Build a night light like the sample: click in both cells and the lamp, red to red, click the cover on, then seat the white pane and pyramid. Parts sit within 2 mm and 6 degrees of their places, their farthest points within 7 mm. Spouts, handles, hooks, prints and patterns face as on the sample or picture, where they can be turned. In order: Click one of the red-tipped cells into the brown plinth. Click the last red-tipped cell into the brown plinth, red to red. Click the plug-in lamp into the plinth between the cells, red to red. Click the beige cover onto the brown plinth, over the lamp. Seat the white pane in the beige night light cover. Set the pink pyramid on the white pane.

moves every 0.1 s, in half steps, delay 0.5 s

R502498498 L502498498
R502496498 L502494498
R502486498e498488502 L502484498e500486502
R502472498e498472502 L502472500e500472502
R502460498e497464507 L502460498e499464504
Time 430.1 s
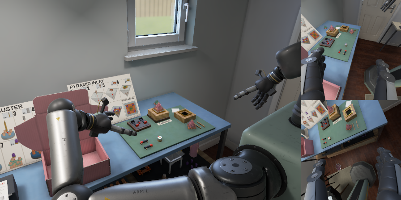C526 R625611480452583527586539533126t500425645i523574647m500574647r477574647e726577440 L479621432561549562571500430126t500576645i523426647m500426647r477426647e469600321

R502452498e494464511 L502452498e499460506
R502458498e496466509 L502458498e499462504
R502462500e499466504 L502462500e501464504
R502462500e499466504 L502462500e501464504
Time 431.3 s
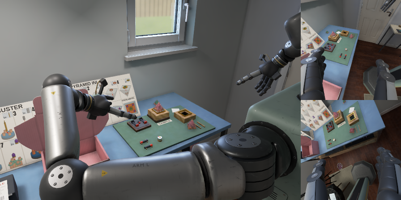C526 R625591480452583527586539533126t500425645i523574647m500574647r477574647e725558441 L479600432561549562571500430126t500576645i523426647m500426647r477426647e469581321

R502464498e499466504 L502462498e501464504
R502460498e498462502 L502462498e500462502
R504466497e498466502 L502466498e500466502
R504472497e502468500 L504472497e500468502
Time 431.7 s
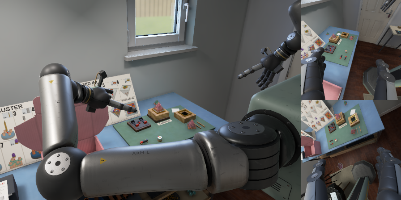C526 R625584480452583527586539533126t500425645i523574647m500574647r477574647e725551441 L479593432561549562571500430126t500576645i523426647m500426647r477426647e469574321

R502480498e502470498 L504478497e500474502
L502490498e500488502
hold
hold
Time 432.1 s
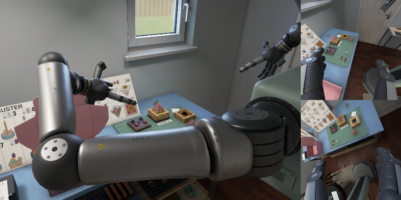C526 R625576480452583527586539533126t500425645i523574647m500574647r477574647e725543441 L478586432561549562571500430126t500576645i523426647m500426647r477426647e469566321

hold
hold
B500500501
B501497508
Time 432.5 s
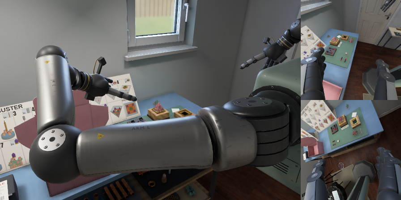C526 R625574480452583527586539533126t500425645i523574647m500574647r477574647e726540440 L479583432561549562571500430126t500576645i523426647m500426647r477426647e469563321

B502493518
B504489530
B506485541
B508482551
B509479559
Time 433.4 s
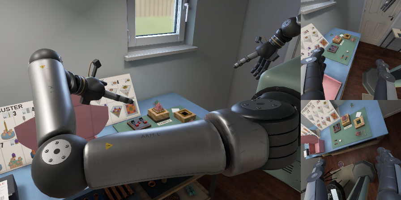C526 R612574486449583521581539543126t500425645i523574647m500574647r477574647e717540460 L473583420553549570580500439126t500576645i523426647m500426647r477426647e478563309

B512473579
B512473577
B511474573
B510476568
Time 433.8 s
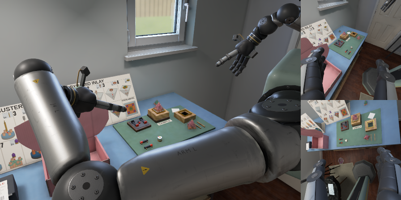C526 R589574494446583510570539559126t500425645i523574647m500574647r477574647e697540490 L467583399537549579591500458126t500576645i523426647m500426647r477426647e495563292

B509478563
B508481554
B506484544
B505487535
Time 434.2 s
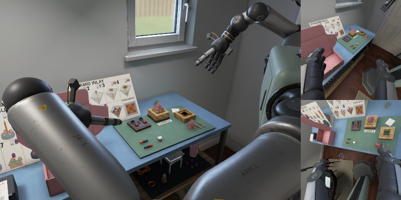C526 R563574496445583497555539574126t500425645i523574647m500574647r477574647e669540517 L466583376518549586598500480126t500576645i523426647m500426647r477426647e518563278

B503492524
B501496512
hold
hold
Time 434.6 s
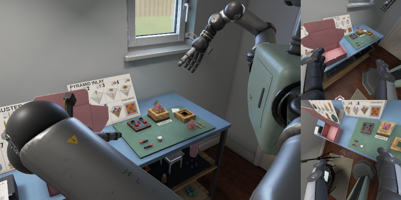C526 R545574494446583488543539582126t500425645i523574647m500574647r477574647e645540532 L468583361504549587600500495126t500576645i523426647m500426647r477426647e537563271

hold
hold
hold
hold
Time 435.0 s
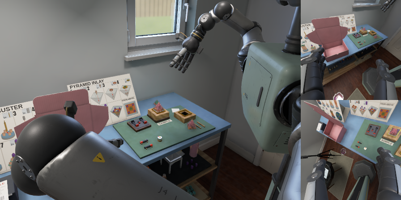C526 R539574493447583485538539584126t500425645i523574647m500574647r477574647e638540536 L470583355499549587600500501126t500576645i523426647m500426647r477426647e542563269

hold
hold
hold
Ri500503499r500503499
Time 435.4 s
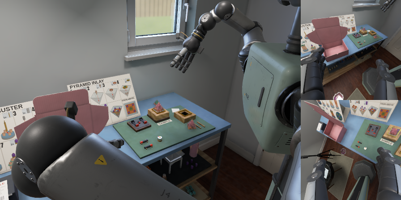C526 R539574492447583485538539584126t500425645i523574647m500574647r477574647e638540536 L470583355499549587600500501126t500576645i523426647m500426647r477426647e542563270

Ri500511495r500511495
Ri500517491r500517491
Ri500519489r500519489
Ri500514491r500514491
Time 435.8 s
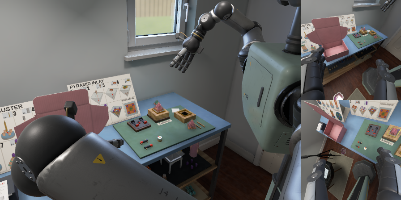C526 R539574492447583485538539584126t500425645i523574647m500574647r477574647e638540536 L470583355499549587600500501126t500576645i523426647m500426647r477426647e542563270

Ri500512491r500512491
Ri500509493r500509493
hold
Ri500504497r500504497
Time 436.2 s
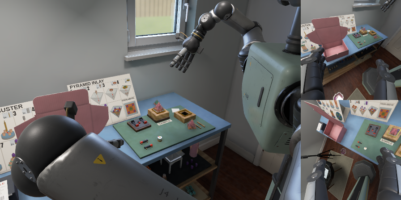C526 R539574492447583485538539584126t500425645i523588640m500574647r477588640e638540536 L470583355499549587600500501126t500576645i523426647m500426647r477426647e542563270

R498504502t500504500m500496500
R493514505t500507500m500493500e500496500
R481530508498502500500t500510500m500490500e497488496
R468548513498504498500t500511500m500490500e483494505
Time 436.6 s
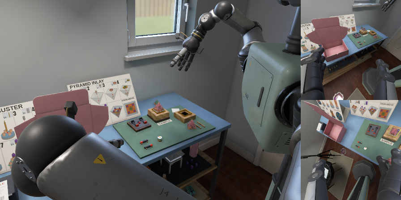C526 R539574492447583485538539584126t500424645i523601630m500574647r477601630e638540536 L470583355499549587600500501126t500576645i523426647m500426647r477426647e542563270

R456568515493512497500t500510500m500489500
R445588513487520496500t500508500m500489500
R442600507482532491500t500506499m500489499
R445608501477544488500t500506499m500489499
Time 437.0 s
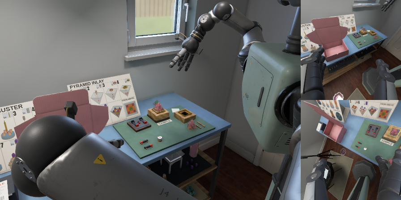C526 R536577493447583485538539584118t500431645i523603629m500567647r477603629e638538535 L470583355499549587600500501126t500576645i523426647m500426647r477426647e542563270

R450612494472556483500t500506500m500489500
R453610491469564480500t500507500m500489500
R458608486469572476500t500508500m500488500
R460608483468578472500t500509500m500488500e400594487
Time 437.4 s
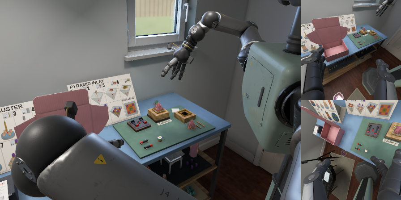C526 R525595496448584485551544573095t500441646i523603629m500554647r477603629e628543539 L470583355499549587600500501126t500576645i523426647m500426647r477426647e542563270

R464604483471580469500t500509500m500488500e400572479
R468598482477582468500t500509500m500488500e397544474
R472596481483582467500t500509500m500495500e396526470
R474596483487582466500t500509500m500495500e395518462
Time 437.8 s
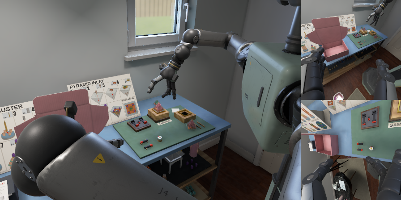C526 R514620495456589488584546530075t500447645i523603629m500541646r477603629e608562541 L470583355499549587600500501126t500576645i523426647m500426647r477426647e542563269

R478594484493580467500t500510500m500497500e398510457
R482594483498576468500t500511500e396502449
R486584489503562473500t500512499e411500450
R493574493504544479500t500504499i500499501m500493499r500499501e428500455
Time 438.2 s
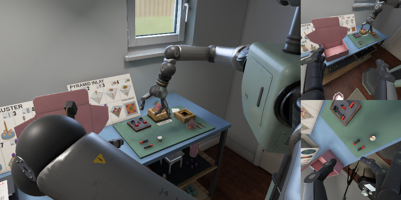C526 R507640492470595491593527475055t500456645i523603629m500529647r477603629e587573536 L470583355499549587600500501126t500576645i523426647m500426647r477426647e542563269

R497556496504528487500t500511497i500496503m500481494r500496503e453502467
R502534498t500502500i500500499m500501500r500500499
R504516499500504500500t500504500i500500499m500499500r500500499
R504508501t500500501i500503498m500510503r500503498
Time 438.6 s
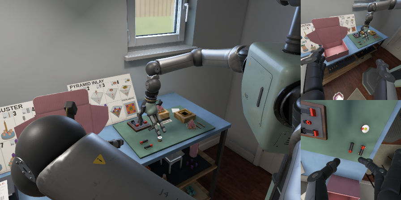C526 R502663488494600498564503423040t500468645i523603629m500525646r477603629e566574526 L470583355499549587600500501126t500576645i523426647m500426647r477426647e542563269

Ri500501500r500501499
Ri500501500m500505501r500501500
hold
hold
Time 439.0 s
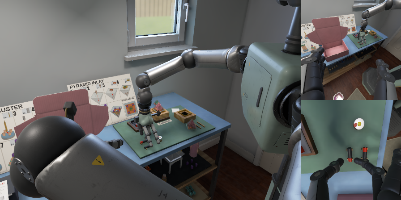C526 R501672488500600500553500415028t500473644i523601630m500519645r477601630e560575522 L470583355499549587600500501126t500576645i523426647m500426647r477426647e542563269

hold
hold
hold
hold
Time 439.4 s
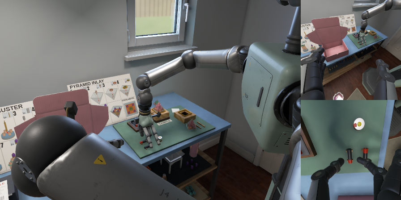C526 R501673488500600500553500415032t500474645i523603629m500524646r477603629e560575522 L470583355499549587600500501126t500576645i523426647m500426647r477426647e542563269

R504498501
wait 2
R502500500
R500508500t500503500m500496500
R498518502t500504500m500495500
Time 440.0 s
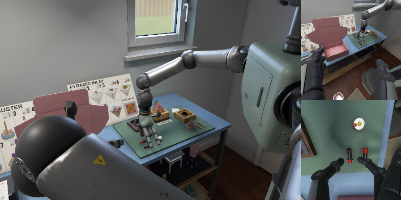C526 R501673488500600500553500415033t500474645i523603629m500525646r477603629e560575522 L470583355499549587600500501126t500576645i523426647m500426647r477426647e542563269

R498524502500502498500t500504500
R498524500t500504500m500495500
R500518500t500504500m500495500
R502512502t500504500m500495500
Rt500504500m500495500
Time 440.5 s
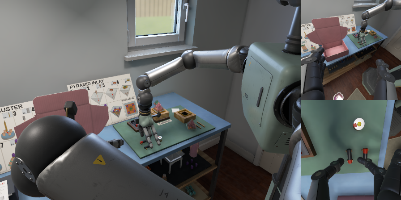C526 R501675488500600500553500415029t500475645i523603629m500522647r477603629e560576522 L470583355499549587600500501126t500576645i523426647m500426647r477426647e542563269

R502502500t500504500m500495500
Rt500504500m500495500
R504502499t500504500m500495500
Rt500505500m500494500
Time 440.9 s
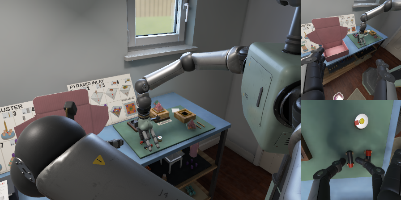C526 R500679488501600500552500415019t500480645i523603629m500517647r477603629e559578520 L470583355499549587600500501126t500576645i523426647m500426647r477426647e542563269

Rt500505500m500494500
Rt500501500m500494500
R502502502t500500499m500493499
R500502502t500502499m500494498
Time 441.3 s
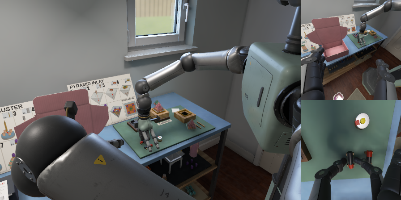C526 R500679488500600500552500415013t500482645i523603629m500513647r477603629e559578520 L470583355499549587600500501126t500576645i523426647m500426647r477426647e542563269

Rt500506498i500499501m500492496r500499501
Rt500509497i500496503m500489494r500496503
R502500502t500511496i500493506m500486493r500493506
Ri500493505m500486494r500493505
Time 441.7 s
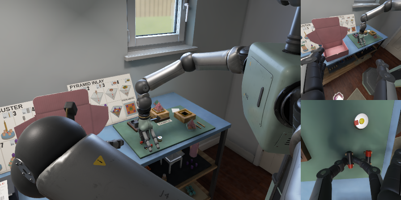C526 R501679488501600500553500415011t500483646i523603629m500511648r477603629e559578520 L470583354499549587600500501126t500576645i523426647m500426647r477426647e542563269

R502498502i500494505r500494505
R502488502i500494505r500494505
R502474502500498502500t500509497i500493504r500493504
R498456511501484506500
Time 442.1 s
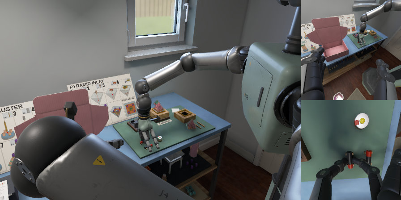C526 R500679488501600500552500415008t500484645i523599632m500510647r477599632e559578520 L470583355499549587600500501126t500576645i523426647m500426647r477426647e542563269

R493446528504468509500
R487444547509446513500
R482450563513426514500
R475458570514414509500
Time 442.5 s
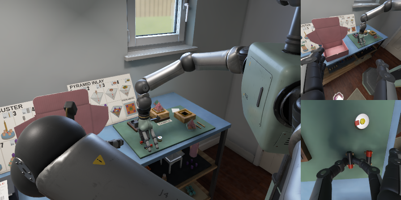C526 R500678488500600500553500415007t500485645i523594637m500510647r477594637e559577521 L470583355499549587600500501126t500576645i523426647m500426647r477426647e542563269

R474466573513410504500
R474476573511412496500e501470504
R475484570509414492500e482476493
R474494566506416489500e470484483
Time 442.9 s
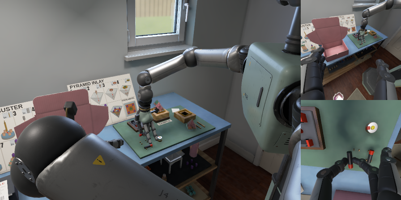C526 R497666497490599504580510441007t500485645i523584643m500510647r477584643e565570527 L470583355499549587600500501126t500576645i523426647m500426647r477426647e542563269

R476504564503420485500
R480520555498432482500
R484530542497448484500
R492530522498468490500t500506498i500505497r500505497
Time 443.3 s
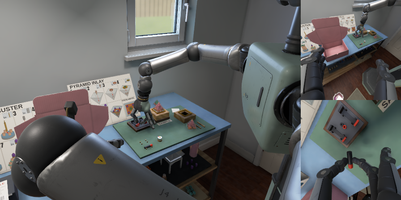C526 R492660512488599506599513496007t500485645i523584643m500510647r477584643e566564528 L470583355499549587600500501126t500576645i523426647m500426647r477426647e542563269

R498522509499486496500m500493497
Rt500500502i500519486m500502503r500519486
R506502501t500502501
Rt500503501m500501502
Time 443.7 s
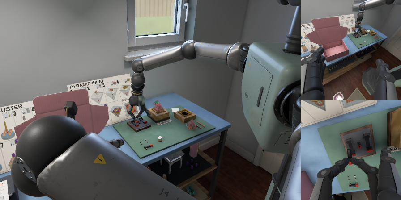C526 R486664525498600501585501552000t500489644i523584643m500503644r477584643e556564521 L470583355499549587600500501126t500576645i523426647m500426647r477426647e542563269

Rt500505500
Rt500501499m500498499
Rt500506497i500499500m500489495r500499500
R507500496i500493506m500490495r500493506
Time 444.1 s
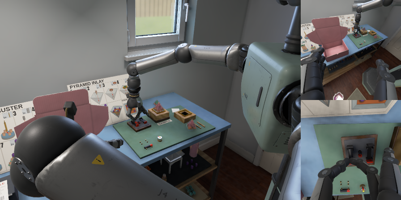C526 R486667526500600501582499557000t500489645i523594637m500504646r477594637e553566518 L470583355499549587600500501126t500576645i523426647m500426647r477426647e542562269

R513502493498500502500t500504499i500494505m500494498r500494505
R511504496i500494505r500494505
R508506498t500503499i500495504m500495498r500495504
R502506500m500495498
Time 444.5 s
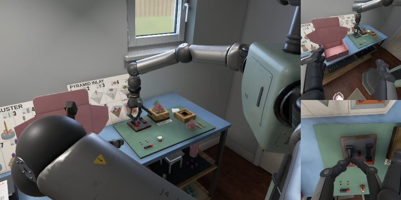C526 R486668527500600501582499557000t500490645i523602630m500505647r477602630e553566518 L470583355499549587600500501126t500576645i523426647m500426647r477426647e542563269

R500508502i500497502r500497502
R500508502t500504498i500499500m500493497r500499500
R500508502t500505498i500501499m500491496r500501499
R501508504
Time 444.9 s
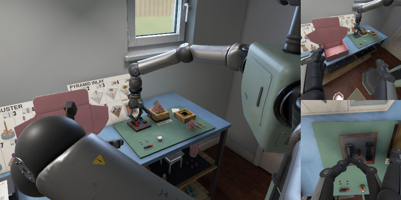C526 R487669526499600500582501557000t500490645i523595635m500504647r477595635e555566520 L470583355499549587600500501126t500576645i523426647m500426647r477426647e542562269

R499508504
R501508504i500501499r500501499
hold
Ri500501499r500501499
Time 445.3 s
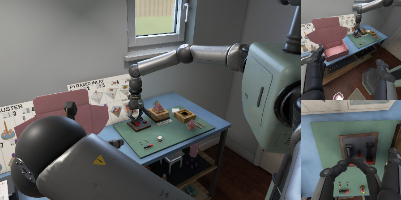C526 R487670526499600500582501557000t500491644i523593637m500504647r477593637e554567519 L470583354499549587600500501126t500576645i523426647m500426647r477426647e542562269

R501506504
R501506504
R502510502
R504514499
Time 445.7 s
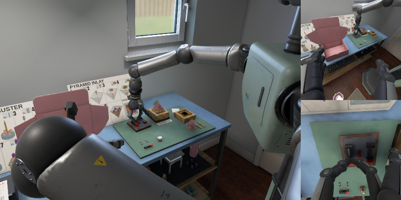C526 R487670526499600500582501557000t500492644i523594636m500504647r477594636e554567519 L470583354499548587600500501126t500576645i523426647m500426647r477426647e542563269

R504518501
R504522501
R504526501
R504530501
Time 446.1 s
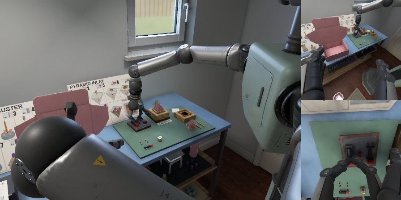C526 R487671526499600500582501557000t500492644i523595635m500505647r477595635e554567519 L470583354499548587600500501126t500576645i523426647m500426647r477426647e542563269

hold
hold
R505520503
R505510503t500501500i500501499m500493498r500501499
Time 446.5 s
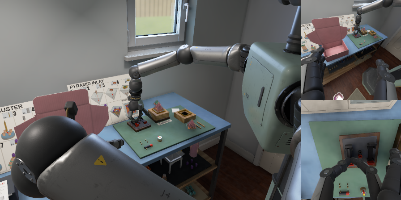C526 R487671526499600500582501557000t500492644i523595635m500505647r477595635e554568519 L470583354499548587600500501126t500576645i523426647m500426647r477426647e542562269

R505504503t500491501i500504497m500505500r500504497
R504500501t500483501i500507495m500516500r500507495
R504498501t500481501m500520500
R504494499t500482501i500504497r500504497
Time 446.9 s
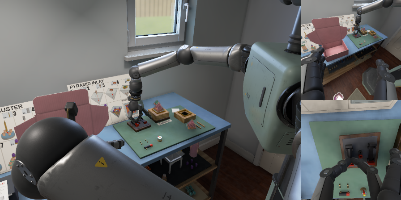C526 R487671526498600500582501557000t500492644i523595635m500506647r477595635e554568518 L470583354499548588600500501126t500576645i523426647m500426647r477426647e542563270

R504484499t500491500
R505476497500500502500t500497500m500503500
R510468488501510506500
R514464477504522511500
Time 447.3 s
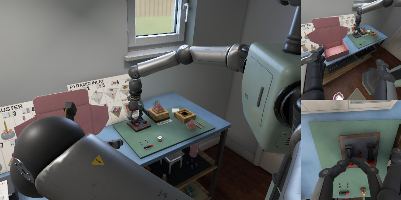C526 R487671526499600500582500557017t500481645i523601630m500516647r477601630e554568519 L470583355499549587600500501126t500576645i523426647m500426647r477426647e542563269

R519472462505538517500
R526482448502552522500
R532490435498562523500
R534496426496570521500
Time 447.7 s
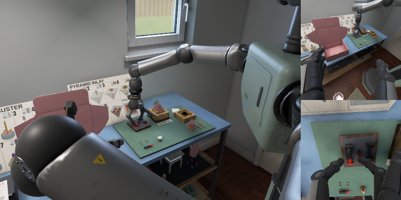C526 R487668525498600500582501557034t500473645i523603629m500525647r477603629e557565522 L470583355499549587600500501126t500576645i523426647m500426647r477426647e542562269

R534502424491574514500
R533504422488576511500
R533508420485576505500e484514489
R533512422482576500500
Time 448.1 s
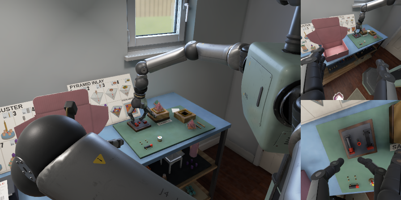C526 R492663514484599506597514521034t500473645i523603629m500525647r477603629e569565530 L470583355499549587600500501126t500576645i523426647m500426647r477426647e542563269

R532516426482576491500
R531520429483572485500
R525522442484560483500e459516469
R520524457488544482500e462502473
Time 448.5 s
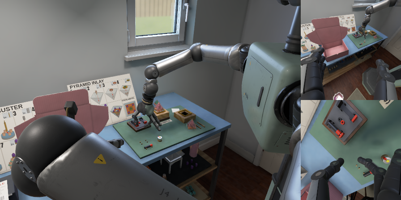C526 R498663499479597509594522473034t500473645i523603629m500525647r477603629e570568530 L470583355499549587600500501126t500576645i523426647m500426647r477426647e542562269

R511520475493528487500e471500479
R508516488496514493500
R505508497
hold
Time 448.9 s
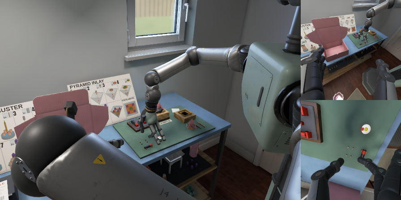C526 R505667483490599504567509426034t500473645i523603629m500525647r477603629e563573525 L470583355499549587600500501126t500576645i523426647m500426647r477426647e542562269

R502500500
hold
hold
hold
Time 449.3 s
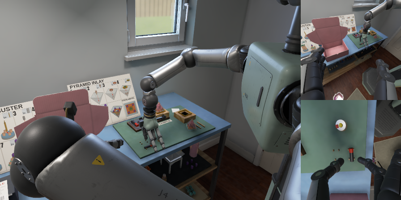C526 R507672478499600500552501415034t500473645i523603629m500525647r477603629e559573522 L470583355499549587600500501126t500576645i523426647m500426647r477426647e542562269

hold
R502510502t500501500m500498500
R500522500t500505500m500495500
R500528500
